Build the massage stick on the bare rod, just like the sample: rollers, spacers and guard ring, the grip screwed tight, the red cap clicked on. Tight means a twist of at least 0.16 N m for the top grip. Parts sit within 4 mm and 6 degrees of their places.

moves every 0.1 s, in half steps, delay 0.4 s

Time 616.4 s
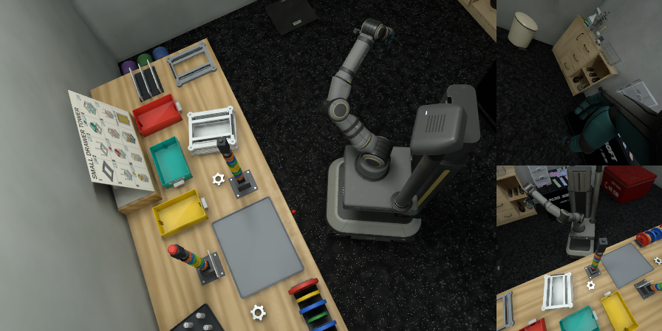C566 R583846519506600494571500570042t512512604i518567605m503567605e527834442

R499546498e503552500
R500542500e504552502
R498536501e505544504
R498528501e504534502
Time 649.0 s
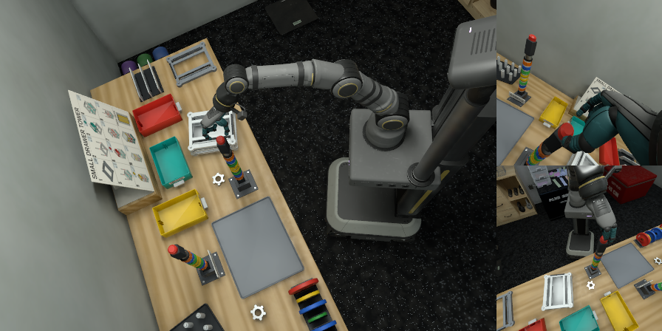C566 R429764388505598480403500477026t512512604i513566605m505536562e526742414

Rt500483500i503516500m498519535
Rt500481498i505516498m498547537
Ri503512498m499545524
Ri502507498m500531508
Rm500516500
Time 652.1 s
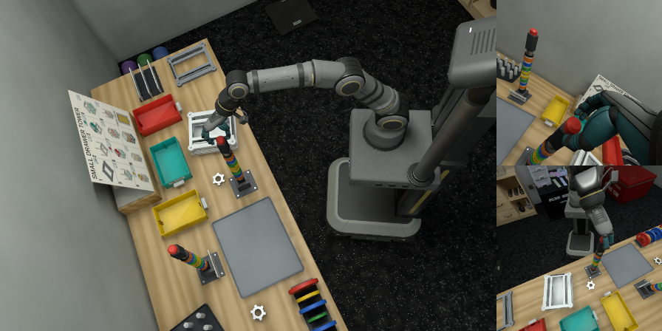C566 R429771388505598480403500477033t513516605i518562606m503562605e528740414

Ri499487496
Rt502517495
hold
hold
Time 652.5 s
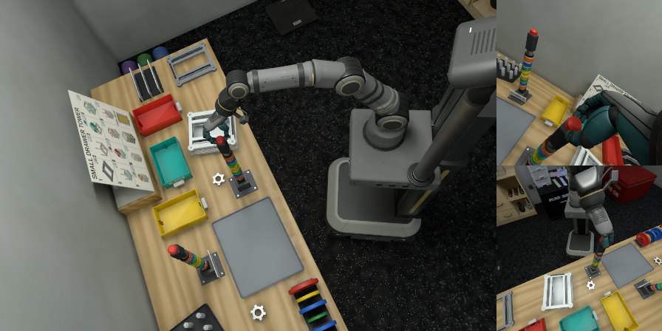C566 R429771388505598480403500477023t513522604i518557605m503558605e528740414

hold
R501502502t503526489i500481493m501492497
Rt505534483i499475489m501489495
R501506502t505535482
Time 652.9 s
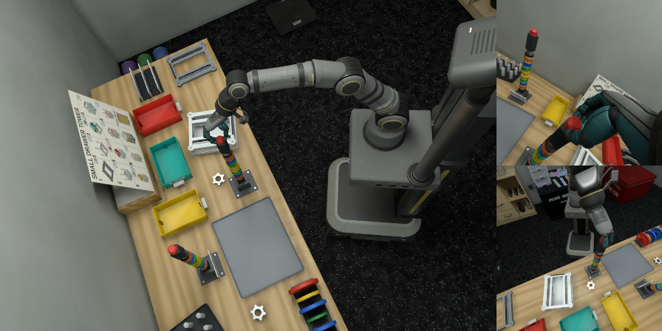C566 R429771388505598480403500477020t513523604i517556605m503556605e528740414

R498508501i496474488m501487495
R498510501t506534483
R498512501t508533483
R500516503
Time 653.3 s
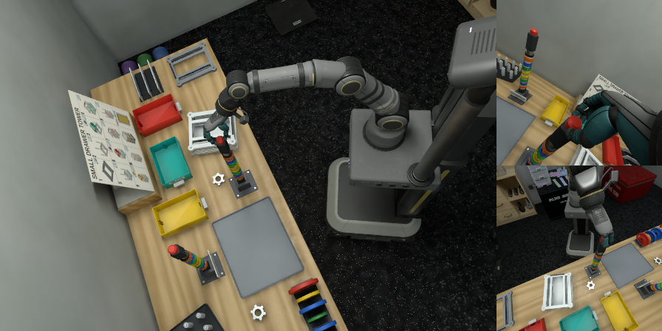C566 R429771388505598480403500477018t513525604i520556605m503555604e528740414

R498518501
R498518501t510533483i494475488
hold
hold
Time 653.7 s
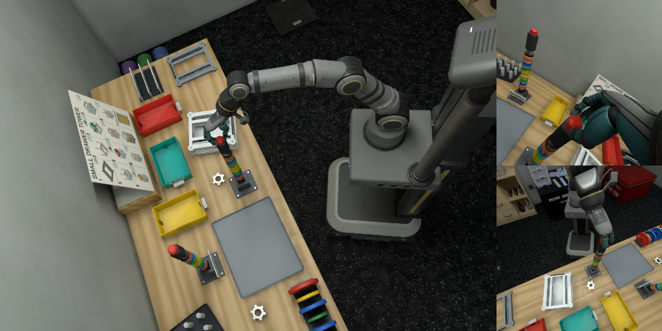C566 R429771388504598480403500477016t509526603i523554605m504555604e529740414

Rt510534482
hold
hold
R498508501t508529487i498478492m500492498
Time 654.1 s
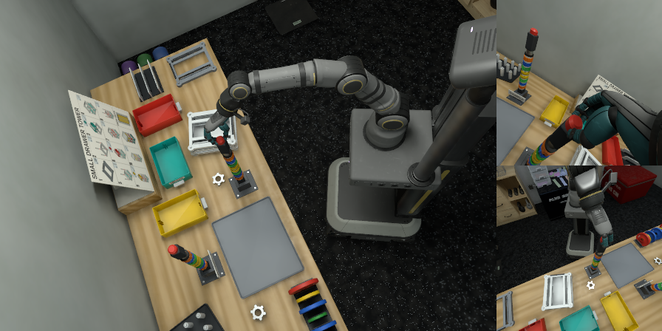C566 R429772388503598480403499477017t511525603i520555605m504554603e529740415

R498502501t507523491i498483494m500495499
R497496500t506515495i496487496m500497500
R499490498t504508498i495492498m500499501
R500488500
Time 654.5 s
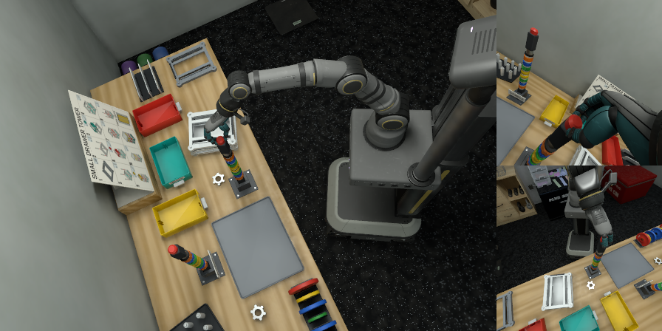C566 R429772388504598480403499477017t513525604i519555605m504554603e529740415

R501488502t499507499i499492498m500501501
Rt498506499
hold
hold
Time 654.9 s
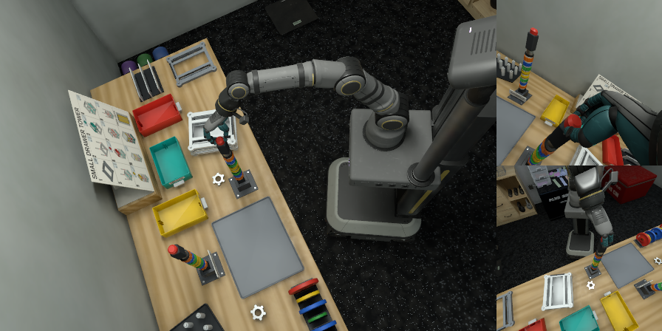C566 R429771388505598480403500477019t517524604i518557606m503553604e528740414

R498496501t500508498
R498492501
R498490501
R501488502t500508498
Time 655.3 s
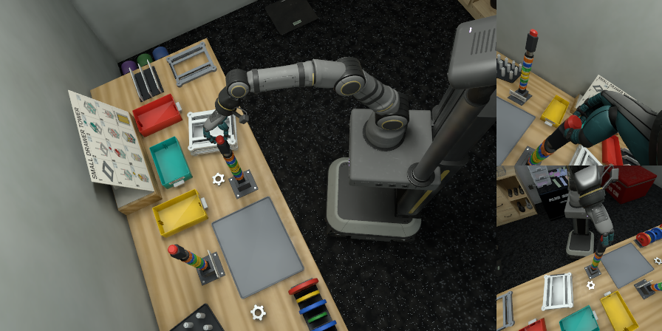C566 R429770388505598480403500477020t515523604i518557606m503554605e528740414

Rm501499499
R501494502
hold
hold
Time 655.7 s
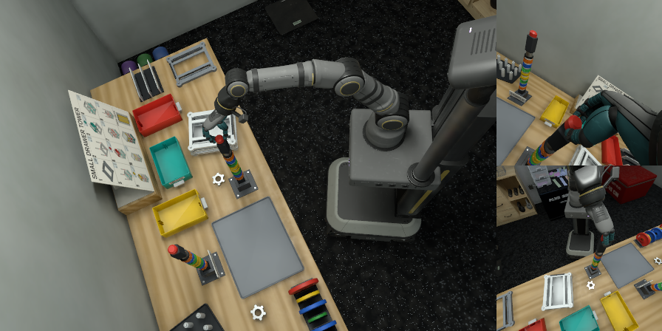C566 R429769388505598480403500477020t514523604i518557606m503555605e528741414

hold
R501500502504500509500
R504502502509500516500
R504504502509500516500
R502504503
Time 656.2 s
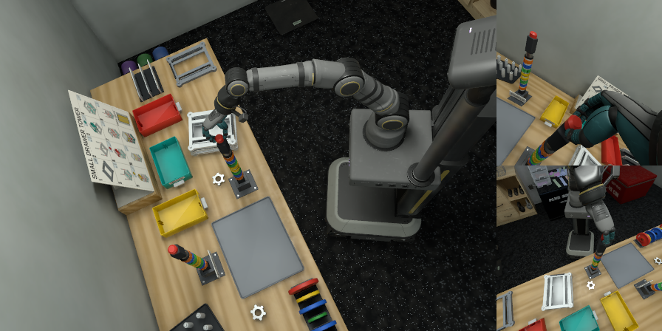C566 R429768388505598480403500477020t514523604i518557606m504555605e528741414

R500508503
R500508503
R500508500
R500510500
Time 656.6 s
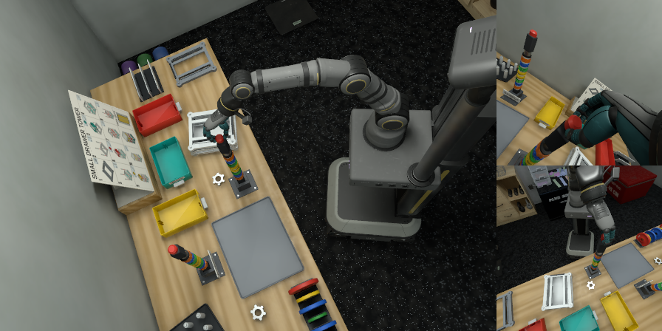C566 R430768388499599483403495477020t514523604i518557606m504555605e531738414

R500510500
R501510502t499507498i500492498m500499500
hold
hold
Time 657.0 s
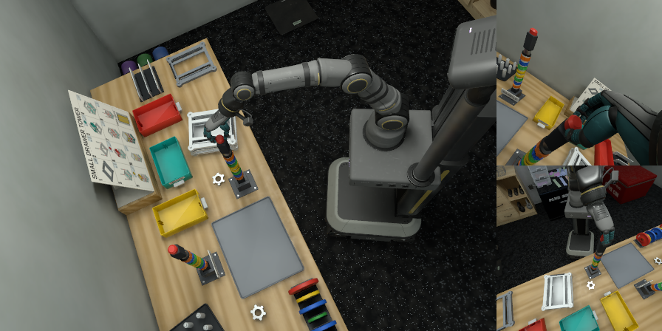C566 R429770388497599484403493477020t514523604i518557606m504555605e532737414

hold
R500502503t502511497i499491497m500498499
R500504503t503519494i499485495m500495498
R500506503t504526490i499481493m500492497
